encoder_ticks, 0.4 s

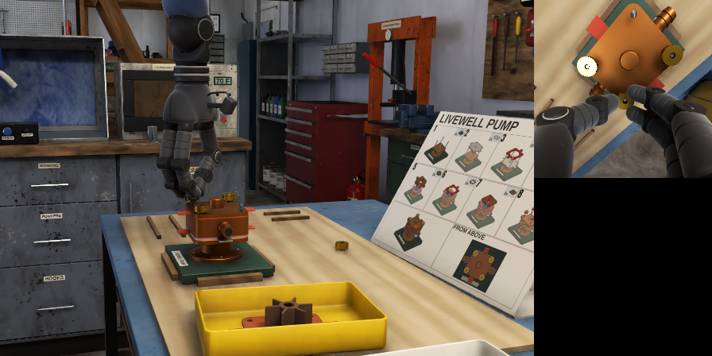R joints 123 11 -116 125 -56 16 -8, 544 68 142, 1 1 -100, -87 -49 -1, 8, tips 0 -16 176, 15 14 177, -15 15 177. Torso joints 657. Base. Camera 152 -927 331, 47 87 -16, 88 -47 1
3452,2172,726,3471,1411,2228,1957,8,0,-16,176,15,14,177,-15,15,177,657,0,0,2048

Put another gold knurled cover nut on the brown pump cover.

3423,2183,753,3472,1371,2218,2460,0,0,-13,175,15,13,176,-15,13,177,656,0,0,2048
